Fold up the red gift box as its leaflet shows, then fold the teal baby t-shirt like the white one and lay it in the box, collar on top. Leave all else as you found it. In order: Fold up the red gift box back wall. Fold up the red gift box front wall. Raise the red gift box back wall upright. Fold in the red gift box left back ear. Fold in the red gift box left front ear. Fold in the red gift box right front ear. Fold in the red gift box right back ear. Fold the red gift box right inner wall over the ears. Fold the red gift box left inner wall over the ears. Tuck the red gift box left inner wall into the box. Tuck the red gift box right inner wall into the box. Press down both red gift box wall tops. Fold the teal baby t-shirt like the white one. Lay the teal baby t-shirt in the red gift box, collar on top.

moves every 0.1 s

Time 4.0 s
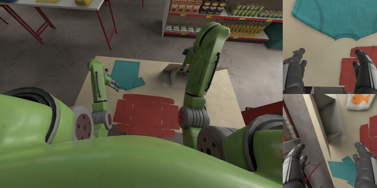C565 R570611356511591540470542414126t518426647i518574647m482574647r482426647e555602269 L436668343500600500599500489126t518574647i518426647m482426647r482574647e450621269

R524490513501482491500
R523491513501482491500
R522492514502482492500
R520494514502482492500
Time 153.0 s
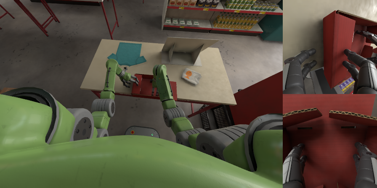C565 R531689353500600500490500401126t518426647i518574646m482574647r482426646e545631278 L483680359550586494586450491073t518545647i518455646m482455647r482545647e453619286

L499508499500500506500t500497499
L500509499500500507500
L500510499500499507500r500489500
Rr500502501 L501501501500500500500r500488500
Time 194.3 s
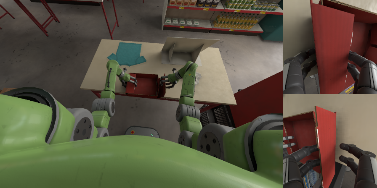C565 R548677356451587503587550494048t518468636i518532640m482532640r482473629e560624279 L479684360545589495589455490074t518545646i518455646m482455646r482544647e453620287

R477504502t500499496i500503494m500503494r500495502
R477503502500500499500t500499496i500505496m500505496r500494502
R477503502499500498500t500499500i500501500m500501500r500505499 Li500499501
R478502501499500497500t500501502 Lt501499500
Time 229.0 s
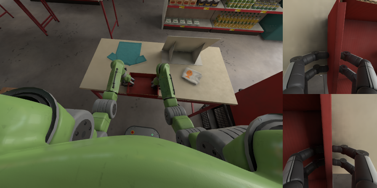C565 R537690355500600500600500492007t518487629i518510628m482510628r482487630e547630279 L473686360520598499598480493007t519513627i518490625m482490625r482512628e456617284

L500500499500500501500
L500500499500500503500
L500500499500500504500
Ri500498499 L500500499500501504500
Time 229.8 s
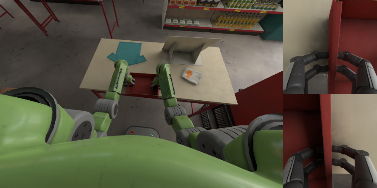C565 R537690355500600500600500492007t518487629i518510628m482510628r482487630e547630279 L473687360509600499599491493006t519513626i518491625m482490625r482512627e457617284

L500502499500500504500
L500502499500500505500
L500502499500501505500
L500503499501501504500
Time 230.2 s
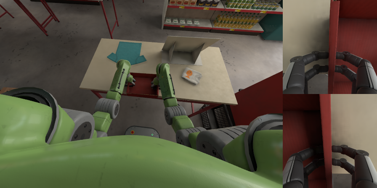C565 R537690355500600500600500492007t518487629i518510628m482510628r482487630e547630279 L473687360502600500600498492006t519512626i518490625m482490626r482512627e459617285

Rm500499500 L500503499500500503500
hold
hold
L499504499
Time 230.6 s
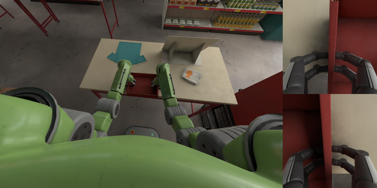C565 R537690356500600500600500492007t518487629i518510628m482510628r482487630e547630279 L473687360500600500600500493006t519512626i518490625m482490626r482512627e459617285

Lt499500500i500504499m500504499r500492495
L499505499500500501500t500502502i500500501m500501501r500495498
L500506499t500503502i501498502m501498502r501497499
Ri500499500 L500506499t500504502i501496502m501496502r500499500
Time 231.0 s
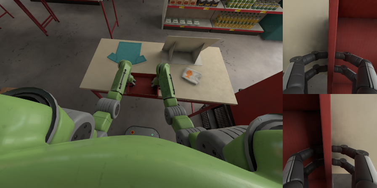C565 R537690355500600500600500492007t518487629i518510628m482510628r482487630e547630279 L473688360499600500600501493010t519515627i518489627m482489627r482512626e459617285

L499505499r500501501
L499503499t500496500i500504500m500504500r500495501
L500502499501501501500t500495500i500504500m500504500r500496501
Lt500496501i500503501r500496501
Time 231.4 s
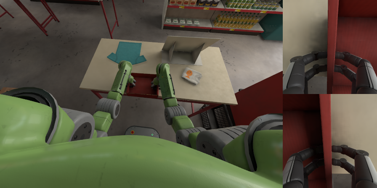C565 R537690355500600500600500492007t518487629i518510628m482510628r482487630e547630279 L473689360498600500600502492007t518513628i518490628m482490628r482512628e459618285

Lt500499501
R500499499 L500500499
L500500499
Li500502499
Lm500502500
hold
R500500500
R501499500 L501500500
R503498501 L503499501i500501499m500501499
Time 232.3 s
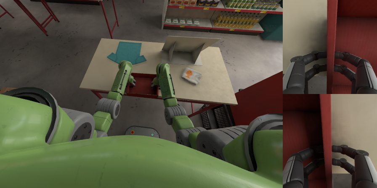C565 R537689355500600500600500492007t518487629i518510629m482510628r482487630e547630279 L473689360498600501600502492007t518513629i518490628m482490629r482512629e460618285

R507497503 L507499503
R511497505 L511499504
R515498506 L515498506
R518499507 L518498508
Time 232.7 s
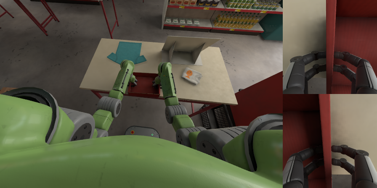C565 R541689357500600500600500492007t518487629i518510629m482510628r482487630e548629280 L477689362498600500600502492008t518513629i518489628m482489629r482512629e461617287

R521499509 L521498510
R523499510 L522499510
R523499511 L523499510i500502500r500498499
R523498511 L523499510
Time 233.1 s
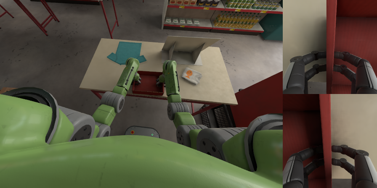C565 R550689361500600500600500492007t518487629i518510629m482510629r482487630e551628284 L485688366498600500600502492008t518513629i518489629m482489629r482511629e465615293

R522499510 L522499510
R521500509 L520499509i500501500m500501500
R518499508 L518499508
R515500506 L515500506i500501499
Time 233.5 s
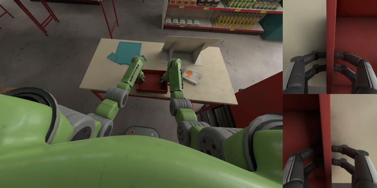C565 R558689366500600499600500492007t518487629i518510629m482510629r482487630e554625288 L494689371498600500600502492008t518513629i518489629m482489629r482512629e470612298

R511500504 L510500505m500502499
R507501502t500500501 L506501503
R503500501r500503498 L503501501
hold
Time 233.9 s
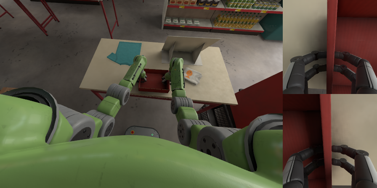C565 R562689367500600500600500492008t518486630i518510629m482510628r482487630e555624290 L497689373498600500600502492007t518513629i518489629m482489629r482511629e472611301

Lr500498500
Rt500500499
hold
Ri500499500
hold
R500499498
Rm500499500
Li500501500
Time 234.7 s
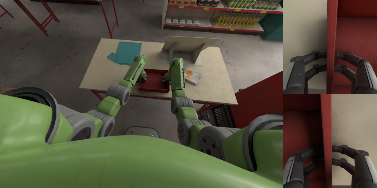C565 R562689367500600500600500492008t518486629i518510629m482510629r482487630e555625290 L497689373498600501600502492008t518513629i518489629m482489629r482512629e472611301

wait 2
Lm500501500r500499500
Rt500499500i500502500m500502500r500500499 Li500501500
Rt500497501i500506501m500506501r500497500 Lt500501500i500499500m500499500r500501500
Rt500496502i500508502m500508502r500495501 Lt500502500i500498500m500498500r500502500
Rt500497501 Lt500503500i500497500m500497500r500502500
Lt500503500i500497500m500497500r500503500
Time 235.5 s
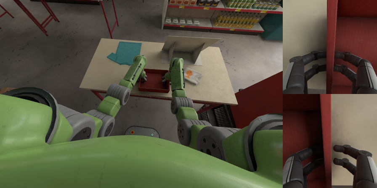C565 R562689367500600500600500492018t518482631i518517631m482517630r482483630e555625290 L497689372498600500600502492011t518514629i518487629m482487629r482513629e472611301

Lt500503500i500497500m500497500r500503500
R499498499 Li500497501m500497501
Lt500501501i500497501m500497501r500502501
Lt500501501r500502501
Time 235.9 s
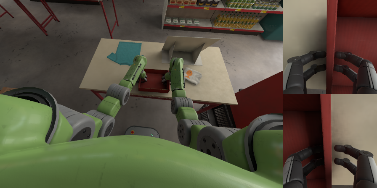C565 R562689367500600500600500492020t518482631i518518631m482518631r482482631e555625290 L497689372498600501600502492018t518517630i518484630m482484630r482516630e472611301

Li500498501m500498501
Lr500501501
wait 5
L499499498
hold
hold
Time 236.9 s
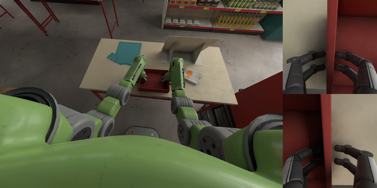C565 R562689367500600500600500492020t518482631i518518631m482518631r482482631e555625290 L497689372498600501600502492020t518518630i518482630m482482630r482518631e471611301

R500490499 L499490499
R500481499 L499481499
R500475499 L500475499
R499475498 L500475499
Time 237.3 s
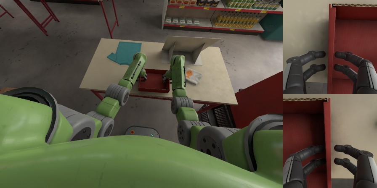C565 R562682367500600500600500492020t518482631i518518631m482518631r482482631e555624290 L497682372498600501600502492020t518518630i518482630m482482630r482518631e471609300

R499475499 L500475499
R500477499 L499477499
R500480500 L499480499
R500483500 L499484499
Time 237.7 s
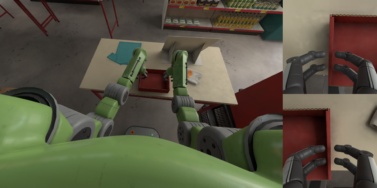C565 R562673367500600500600500492020t518482631i518518631m482518631r482482631e555621290 L497673372498600501600502492020t518518630i518482630m482482630r482518631e471606299

R502489499500501500500 L497491500499500499500
R504494497 L495497500499501498500
R506500497 L494502500
R505504498 L494504500
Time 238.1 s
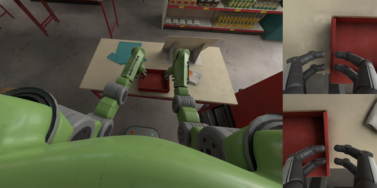C565 R563672367500600500600500491020t518482631i518518631m482518631r482482631e556620290 L495672373500600500600500491020t518518630i518482630m482482630r482518631e470605300

R503506499 L496506500
R501505499 L498505499
R500505499 L499505499
R500505499 L499505499
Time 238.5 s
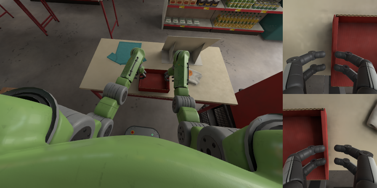C565 R564674367500600500600500491020t518482630i518518631m482518631r482482631e556621290 L495675373500600500600500491020t518518630i518482630m482482630r482517630e470606300

R500505499 L499505499
R500505499 L499507498t500500501r500501501
R500505499
Lt500501502r500502502
hold
Rt500499502r500499502 Lt500502503r500503503
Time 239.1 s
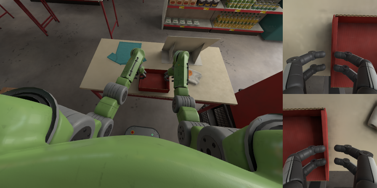C565 R564675368500600500600500491019t518483629i518518631m482518631r482483629e557621291 L495675374501600500600499491019t518517629i518482630m482482630r482517629e470606301

hold
Rr500498503 Lr500503503
R501505499 Lt500502503r500503504
R501506499t500498503 L499507499r500504504
R501507499 L499509499t500502503
R501509499r500497503 L499510498t500502503r500504504
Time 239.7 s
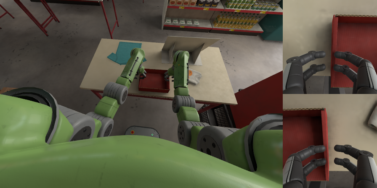C565 R564675368500600501600500492019t518483630i518518631m482518631r482483630e557621292 L495675374501600501600499491019t518517630i518482630m482482630r482517629e470606302

R501510499 L498511498t500503504
R501511499 L498512499r500505505
R502511499t500497503r500497504 L498513498
hold
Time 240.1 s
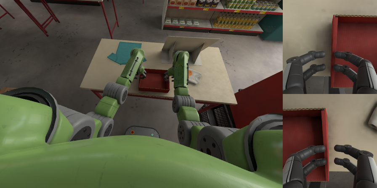C565 R564675369499600501600501492019t518483630i518518631m482518631r482483629e557621293 L495675375501600501600499491019t518517630i518482630m482482630r482517629e470606303

R502511499r500496505 Lt500503504
Rt500497504 Lr500506505
Lt500504505r500506506
R501509499 L498510499
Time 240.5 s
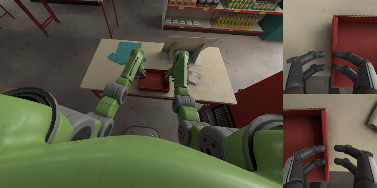C565 R564675369499600501600501492020t518482630i518518631m482518631r482482630e557621293 L495675375501600501600499491019t518517630i518482630m482482630r482517630e470606302

R501498499r500496505 L499497499r500507506e500503499
R500485499e499499499 L499482499e500496498
R499474499 L500468499
R498465498t500501499r500501499 L498458497500501500500t500499498r500498498
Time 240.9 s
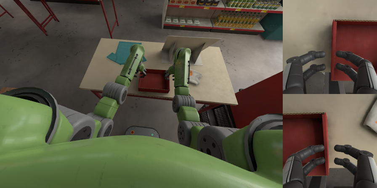C565 R564668366500600500600500492022t518480634i518518631m482518631r482479634e556620290 L495667373500600500600500491023t518521635i518482630m482482630r482523635e469604298

R497464491500499500500t500502498r500503497 L488460492500502500500t500497496r500495496
R497467487500498500500t500502497r500503497 L477467491500504500500
R497473481499497500500 L469476491500504500500
R496478477499497500500 L465482492500503500500r500499499
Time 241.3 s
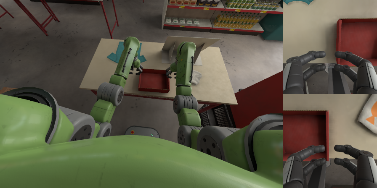C565 R563656362500600500600500495020t518482631i518518631m482518631r482482631e556616289 L485654371501600501599499486020t518518631i518482630m482482630r482519631e466600297

R495483473499497500500 L464487491499503501500
R495486470499497500500 L463489490
R495489467 L462492489499502501500
R495491466499498500500 L461494488500502500500e486508491
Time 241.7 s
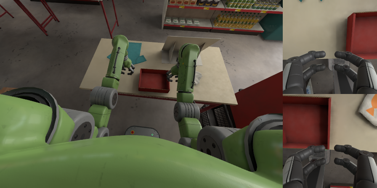C565 R561650350500600500600500498020t518482630i518518631m482518631r482482631e555614278 L470650367500600500599500483020t518518631i518482630m482482630r482518631e460599291

R495494466499498499500 L461496489500502500500e486512492
R496496468499498500500e498499484 L463498490500502500500e488510493
R497498479 L476499493
R499500492500499500500
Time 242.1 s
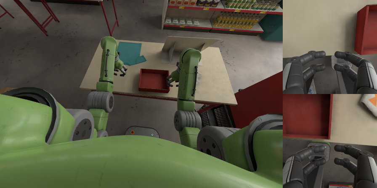C565 R560649340500600500600500500020t518482630i518518631m482518631r482482631e554614269 L458650364501600500598499481020t518518631i518482630m482482630r482518631e455603288

hold
R501501500
R501500499499500500500
hold
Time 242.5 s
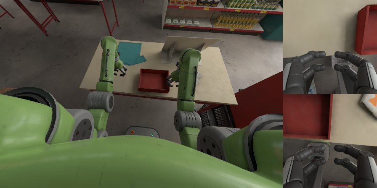C565 R560649340500600500600500500020t518482630i518518631m482518631r482482631e554614268 L458650363500600500598500481020t518518631i518482630m482482630r482518631e455603288

B502502500
B507506500
R499500499 B516513500
B525521500
